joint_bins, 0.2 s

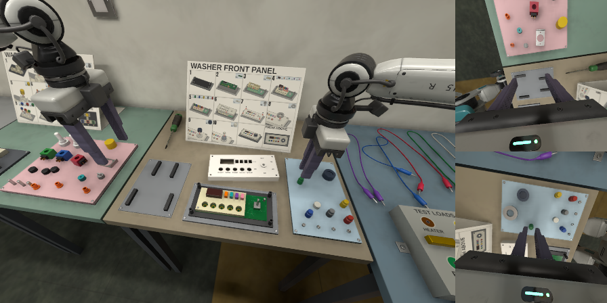R joints 108 41 -110 99 -78 80 -29, 473 -199 69, 0 0 -100, -99 10 0, 20. L joints 125 54 -118 98 -70 88 -57, 462 305 148, 0 0 -100, 99 -10 0, 77. Torso joints 280. Base. Camera 151 3 452, 71 3 -70, 4 -100 0

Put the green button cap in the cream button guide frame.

124 128 127 128 125 124 129 39 128 128 128 128 128 128 128 153 128 128 128 128
